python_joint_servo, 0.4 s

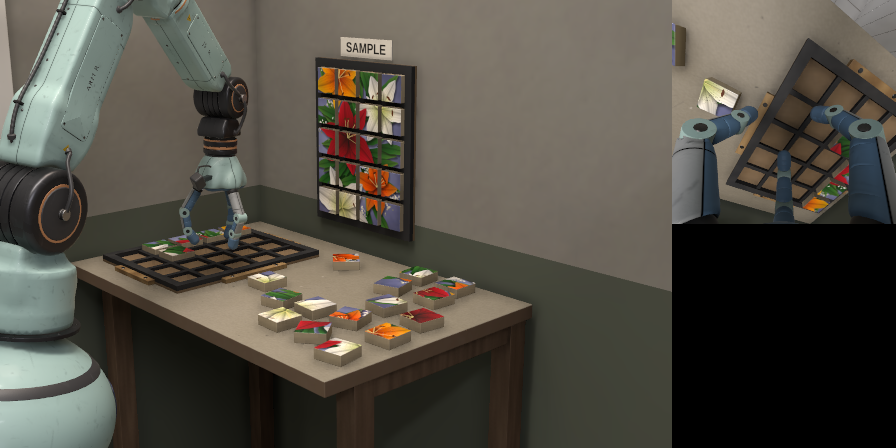R joints -20 16 112 -3 47 -68, 379 153 78, -7 0 -100, 0 100 0, 68, tips 0 -42 147, 37 21 147, -36 21 146. Torso joints 208. Base. Camera -568 -1231 542, 64 72 -26, 75 -67 -1
arm.servo_j([-0.358, 0.272, 1.947, -0.052, 0.817, -1.185])
arm.gripper.move(0.068)
arm.move_thumb(0.000, -0.042, 0.147)
arm.move_index(0.037, 0.021, 0.147)
arm.move_middle(-0.036, 0.021, 0.146)
torso.move(0.208)
base.move(0.000, 0.000, 0.000)

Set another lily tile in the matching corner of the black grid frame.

arm.servo_j([-0.137, 0.202, 2.042, -0.173, 0.785, -1.271])
arm.gripper.move(0.069)
arm.move_index(0.037, 0.022, 0.147)
arm.move_middle(-0.037, 0.021, 0.146)
